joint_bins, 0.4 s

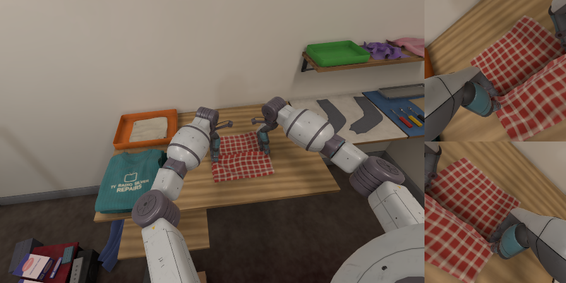R joints 107 23 -65 62 64 -94 30, 893 -134 822, -52 -5 -85, 85 4 -52, 0, tips 21 51 152, 33 64 155, 5 63 153. L joints 108 22 -67 60 66 -92 28, 897 124 821, -53 5 -85, -84 9 53, 0, tips 23 -51 153, 32 -69 155, 6 -61 152. Torso joints 335. Base. Camera 180 196 1660, 71 -6 -71, -15 -99 -6

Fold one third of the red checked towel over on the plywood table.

128 128 128 128 128 128 128 66 127 112 131 128 140 128 129 138 130 128 128 128 128 128 128 128 63 127 144 130 128 116 129 128 119 128 128 128 128 128
